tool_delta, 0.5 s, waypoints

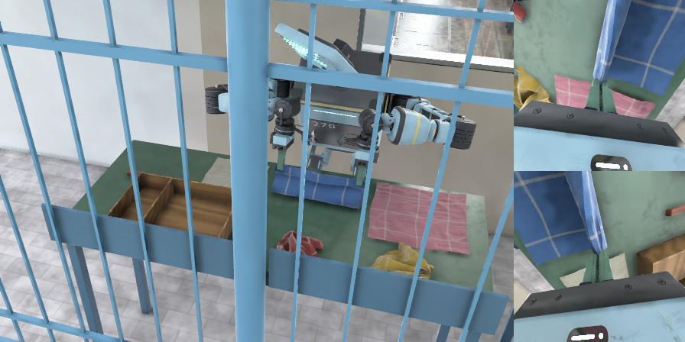R 85 1071 1554, -9 97 -24, -32 -26 -91, 2. L 347 1071 1464, -10 97 -24, 31 26 91, 2. Base. Camera 1170, 0 58 82, 100 0 0

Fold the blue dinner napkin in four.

R501463500493500500503 L500537500506500500503
